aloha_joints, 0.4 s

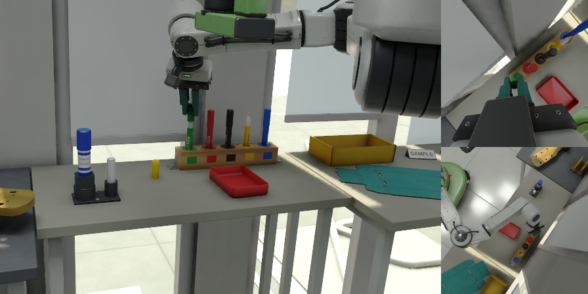R joints 41 94 -97 103 68 -87 102, 949 -24 146, 33 -26 -91, -61 -79 0, 16. Torso joints 322. Camera -99 500 420, 83 -48 -30, -48 -87 7
[0.709, 1.647, -1.694, 1.799, 1.195, -1.518, 1.781, 0.17, 0.322]

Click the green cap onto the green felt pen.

[0.705, 1.616, -1.742, 1.792, 1.153, -1.480, 1.799, 0.00, 0.324]
